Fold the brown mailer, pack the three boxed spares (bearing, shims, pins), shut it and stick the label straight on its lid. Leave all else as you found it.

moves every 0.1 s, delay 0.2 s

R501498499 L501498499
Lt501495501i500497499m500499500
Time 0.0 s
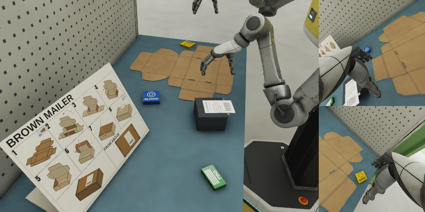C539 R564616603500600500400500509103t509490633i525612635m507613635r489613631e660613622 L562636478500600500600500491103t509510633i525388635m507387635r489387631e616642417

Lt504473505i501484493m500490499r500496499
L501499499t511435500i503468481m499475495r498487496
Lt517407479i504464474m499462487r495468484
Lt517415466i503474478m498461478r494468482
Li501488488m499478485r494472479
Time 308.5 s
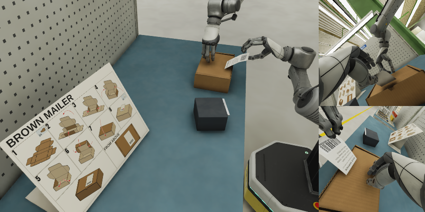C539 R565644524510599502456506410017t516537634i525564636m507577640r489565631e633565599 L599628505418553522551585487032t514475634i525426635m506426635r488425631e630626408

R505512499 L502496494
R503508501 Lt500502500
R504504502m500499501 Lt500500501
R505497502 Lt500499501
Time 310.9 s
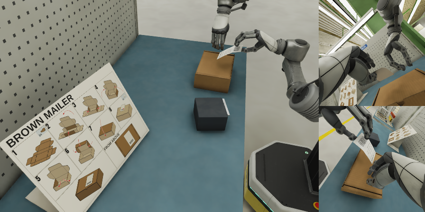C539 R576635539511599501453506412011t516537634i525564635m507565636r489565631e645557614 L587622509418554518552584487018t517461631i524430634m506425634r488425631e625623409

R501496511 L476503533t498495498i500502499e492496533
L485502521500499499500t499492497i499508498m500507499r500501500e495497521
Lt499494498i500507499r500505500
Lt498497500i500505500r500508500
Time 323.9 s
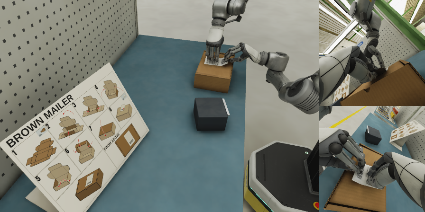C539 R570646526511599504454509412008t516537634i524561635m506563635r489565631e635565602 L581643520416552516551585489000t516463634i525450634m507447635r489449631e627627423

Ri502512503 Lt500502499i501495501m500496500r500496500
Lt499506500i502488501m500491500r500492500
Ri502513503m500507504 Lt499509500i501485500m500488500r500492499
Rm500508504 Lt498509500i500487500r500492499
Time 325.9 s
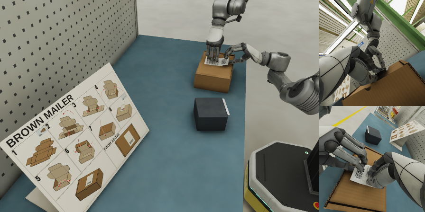C539 R570646526511599504454509412010t516537634i525564635m506564635r489565631e635565602 L583643520416552517551585489021t515471634i525433636m507433635r489432631e628627422

Rm501509504 Lt499509500
hold
L502499498
Ri502512502 L503499498
Rm501508504 L504499497
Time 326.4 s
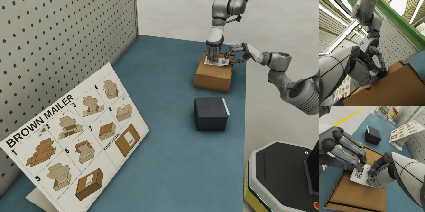C539 R570646526511599504453509412011t516537634i525566636m506565635r489565631e635565602 L583643520416552517551585489023t515472634i525433636m507433635r489432631e628628422

L504499497
Ri502511503 L505499497t499505501e500499500
Ri502510503 L505499497t499504501
L505499497t499503501
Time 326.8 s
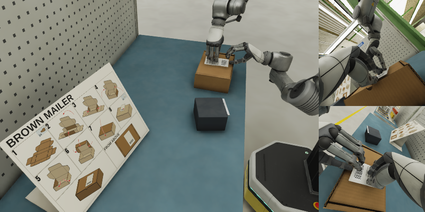C539 R569646526511599504453509412012t516537634i525566635m507564635r489565631e635565602 L584642519416552517551585489025t514474634i525433636m507433635r489432631e629628422

Ri501510502 L505499497t500502501
Ri501509502m500508503
hold
Lt500502500
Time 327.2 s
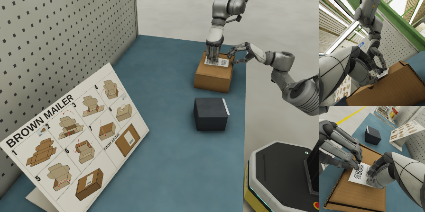C539 R569646526511599504453509412011t516537634i525566636m507564636r489565631e635565602 L587642519416552517551585489025t514474635i525433636m507433635r489432631e629628421

Ri501508502 Lt500501500
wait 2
Ri501507502 Lt500501500
hold
L499499498
Rm500508503 Lt500501500
Ri501507501 Lt500500499
Lt500499500
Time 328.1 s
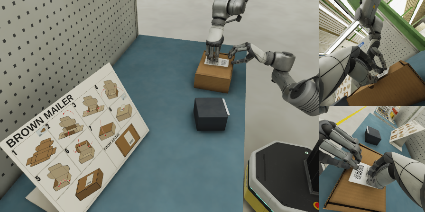C539 R569646526511599504453508412011t516537634i525565636m506564636r489565631e635565602 L587642518416553516551585489024t515473635i525433636m507433635r489432631e629628421

Ri501506501
L502497499t500502500i500496500m500496501r500497500
L513489495t500501500
R503507501m501509503 L524480491
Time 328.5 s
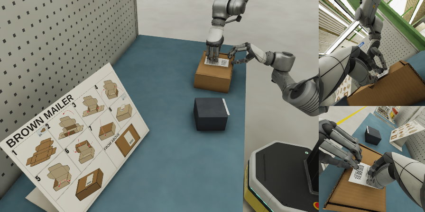C539 R569646526511599504453509412011t516537634i525565635m506564635r489565631e635565602 L587642518417553516551585489024t515473635i525433636m507433635r489432631e629628421

R503501499 L529475484t500503500i500495500m500496500r500495500e507503489
R503496496i501505502 L527474478t500501500i500497500m500498500r500497500e505501484
R504494489 L519477468t499504500i500495500m500495500r500495500e503498474
R505493484i500497500m500504502 L511478459t500501500i500499500m500498500r500499500e500494465
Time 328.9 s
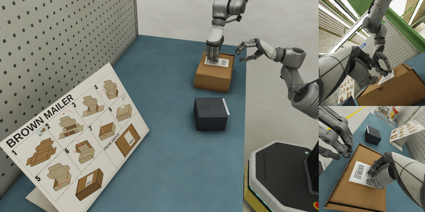C539 R570646526512599504453509412014t516537634i525569636m507566636r489565631e635565602 L596635514417553517552585489031t514475634i525427636m507427636r489427631e632629418

R506498483i499494498m500497499 L505480453t499504500i500496500m500495500r500496500e497490458
R505503486m499493498 L502481451t500501500i500499500m500499500r500499500e497486454
R504509491m500493498 L500481450t499505500i500495500m500496500r500496500e498483452
R502510496i500499500 L500482454t499507500i500493500m500494500r500493500e499481455
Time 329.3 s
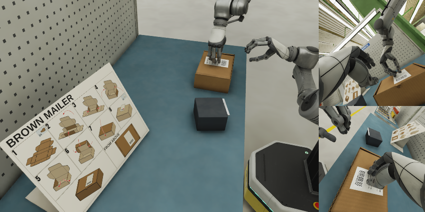C539 R571645520512599505453510412014t516537634i525566636m507570637r489565631e634564601 L600626497417553517552585489038t514478634i525424636m507423636r489423631e632627405

R502509499m500499500 L500489470t499508500i500492500m500492500r500492500e500487471
Lt499505500e500495490
L500499500t500501500
R504505503i500502501m500504502 Lt500499500
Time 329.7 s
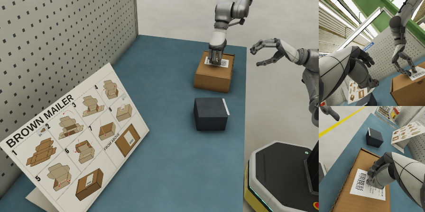C539 R571646518511599504453509412008t516537634i525562635m506561634r489564631e633566599 L600621482417553517552585489053t513485634i525416636m507416636r489416631e632620387

R505499503m500505503 Lt500498500
R508494501i500502501m500505503
R513492499
R518492497
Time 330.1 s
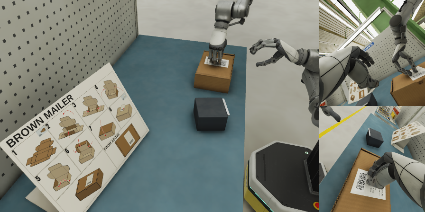C539 R572646518512599504453509412010t516537634i525564636m506563635r489565631e634566600 L600621482417553517552585489053t513485634i525415636m507415636r489414631e632620387

R519497496i500499499m500499499
R516504497m500498499
R510510498
R505511499
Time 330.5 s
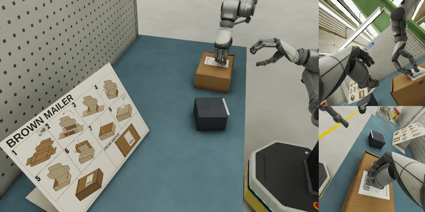C539 R578645517512599505453510412011t516537634i525564635m506565636r489565631e636566602 L600621482417553517551585489053t513484634i525415636m507415636r489414631e632620387

R503508500
hold
Ri500502501m501504502
R503505503m501504503
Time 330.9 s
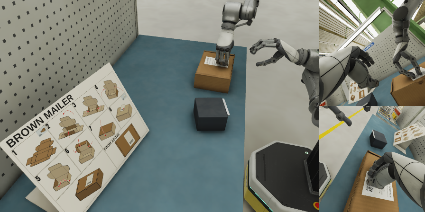C539 R580647516511599504454509412008t516537634i525563635m506561633r489564631e637568603 L600621482417553517551585489053t513484634i525415636m507415636r489414631e632620387

R503498504m501505503e500497501
R504492507m500505503r500500501e501492504
R506490514m500505503e505491509
R509492520m500501500e510492513
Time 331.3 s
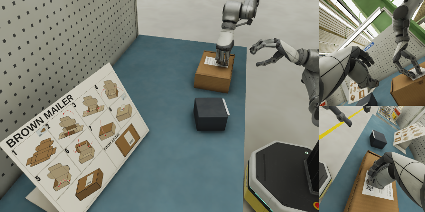C539 R580646517512599504453509412011t516537634i525564635m507564635r489565631e637568603 L600621482417553517552585489053t513484634i525415636m507415636r489414631e632620387

R509497521m500498499
R508503518i500499500r500500499
R505509512
R503512506
